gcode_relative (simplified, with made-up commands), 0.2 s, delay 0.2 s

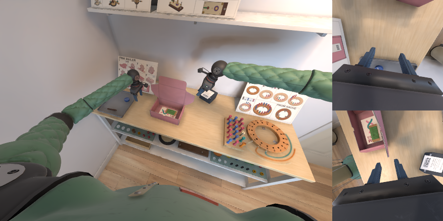R 780 -134 252, 7 33 -94, 97 -25 -2, 37. L 806 338 118, -1 0 -100, -97 25 1, 67. Head 8 50. Camera 142 11 800, 62 9 -78, 14 -99 0

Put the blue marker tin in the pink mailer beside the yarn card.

T1 G91 G1 X0.0 Y-0.1 Z0.0
T2 G91 G1 X14.8 Y47.4 Z-3.8 A-0.1 B-0.2 C0.2 S71.3
